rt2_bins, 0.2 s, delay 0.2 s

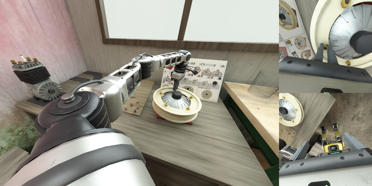R 341 25 488, 0 0 -100, 0 -100 0, 110. L 574 424 115, 0 0 -100, -95 -31 0, 13. Base. Head 60 34. Camera 85 76 451, 42 71 -57, 86 -51 0

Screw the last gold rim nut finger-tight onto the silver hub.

0 128 128 128 128 128 128 0 128 128 128 127 129 50 255 128 128 128 128 128
